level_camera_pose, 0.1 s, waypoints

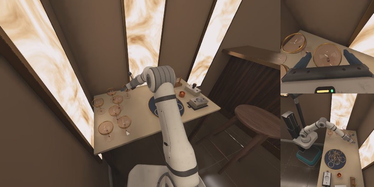R -132 547 747, -58 66 48, 64 0 77, 110. Base. Head 3 40. Camera 662, 0 64 77, 100 0 0
R467637437442566548564500577110 B500500500 E500500

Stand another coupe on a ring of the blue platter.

E500499
